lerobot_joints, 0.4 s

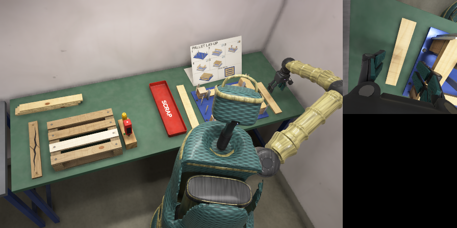R joints 122 45 29 83 -60 -60 -7, 818 -483 135, -1 -1 -100, -41 91 0, 78. Torso joints 723. Base. Camera -556 226 1568, 59 0 -81, 10 -99 7
{"j1.pos": 122.2, "j2.pos": 45.2, "j3.pos": 29.0, "j4.pos": 83.5, "j5.pos": -59.8, "j6.pos": -60.0, "j7.pos": -6.8, "grip.pos": 70, "t1.pos": 722.9, "forward.pos": 0.0, "left.pos": 0.0, "turn_left.pos": 0.0}

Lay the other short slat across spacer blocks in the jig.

{"j1.pos": 113.0, "j2.pos": 42.7, "j3.pos": 31.1, "j4.pos": 78.7, "j5.pos": -60.0, "j6.pos": -54.8, "j7.pos": -7.6, "grip.pos": 70, "t1.pos": 724.3, "forward.pos": -0.1, "left.pos": 0.0, "turn_left.pos": 0.0}
